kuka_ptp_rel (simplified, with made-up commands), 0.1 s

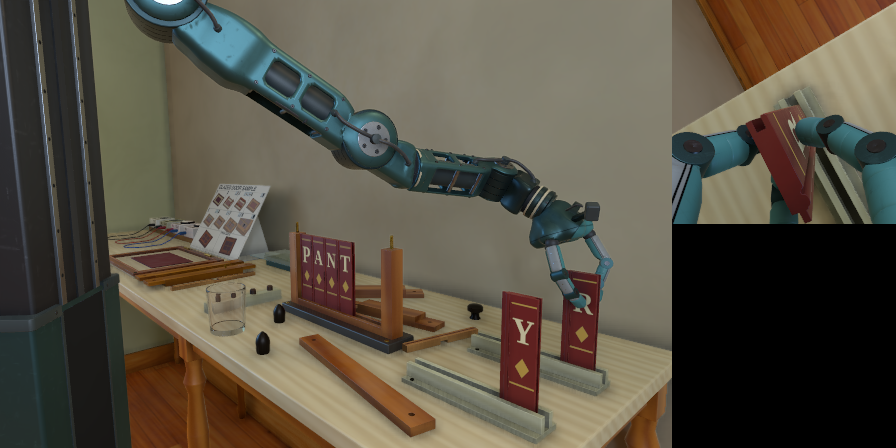R joints -18 50 33 -59 -53 -120, 703 65 145, 21 -35 -91, -89 32 -33, 16, tips 0 -15 153, 15 9 153, -14 8 153. Torso joints 826. Base. Camera 292 -654 364, 1 99 -13, 100 -2 -2

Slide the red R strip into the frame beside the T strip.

PTP_REL {A1 -0.01, A2 -0.04, A3 0.08, A4 0.02, A5 -0.03, A6 -0.04}
GRIP(0.0)
SET_thumb({thumb_x 0.0, thumb_y 6.5, thumb_z -5.1})
SET_index({index_x -16.3, index_y -8.6, index_z -8.8})
SET_middle({middle_x 17.0, middle_y -9.6, middle_z -8.7})
